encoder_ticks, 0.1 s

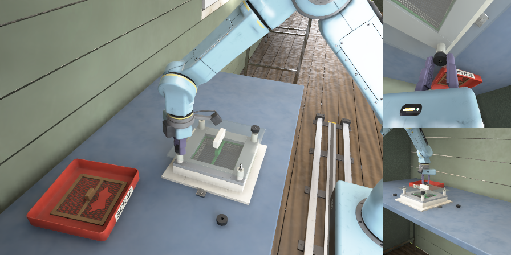R joints 12 39 21 99 -32 53 -44, 585 19 98, 0 0 -100, -73 68 0, 25. Torso joints 487. Base. Camera 337 546 585, 31 -75 -58, -92 -38 0
2189,2490,2287,3179,1683,2649,1552,25,487,0,0,2048

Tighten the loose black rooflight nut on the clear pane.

2125,2487,2201,3161,1758,2649,1827,0,487,0,0,2048
